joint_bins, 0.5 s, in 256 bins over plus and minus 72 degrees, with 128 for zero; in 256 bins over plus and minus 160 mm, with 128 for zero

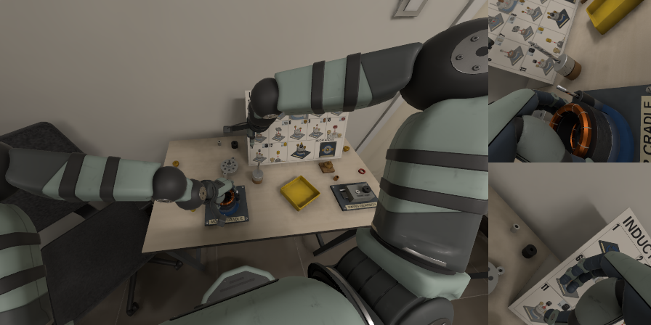R joints 145 22 46 111 58 -3 4, 524 -163 174, 1 0 -100, 97 -24 1, 32, tips 13 17 104, 20 62 105, 5 61 105, -8 34 56. L joints 120 16 63 127 41 20 -32, 392 -31 52, 2 2 -100, -66 75 0, 67, tips 13 0 105, 20 -80 105, 5 -80 105, -9 -36 47. Torso joints 634. Base. Head -16 51. Camera 128 -22 562, 61 -18 -78, -28 -96 0

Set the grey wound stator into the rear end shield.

128 128 128 128 128 128 128 101 128 128 128 128 128 128 128 128 128 128 128 128 127 128 127 128 128 129 128 235 127 158 130 129 111 128 128 110 130 128 128 128 128 128 128 128 128 128
